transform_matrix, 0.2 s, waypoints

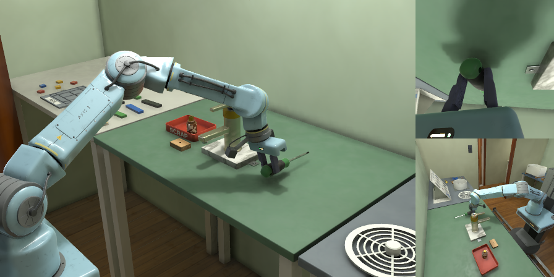R 698 -135 44, 16 -15 -97, 2 99 -15, 31. Base. Camera -191 -950 680, 58 70 -42, 75 -66 -4
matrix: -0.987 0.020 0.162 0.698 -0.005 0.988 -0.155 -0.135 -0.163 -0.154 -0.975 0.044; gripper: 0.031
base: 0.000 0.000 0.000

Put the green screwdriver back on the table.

matrix: -0.963 0.234 0.136 0.663 0.221 0.970 -0.106 -0.129 -0.157 -0.072 -0.985 0.029; gripper: 0.000
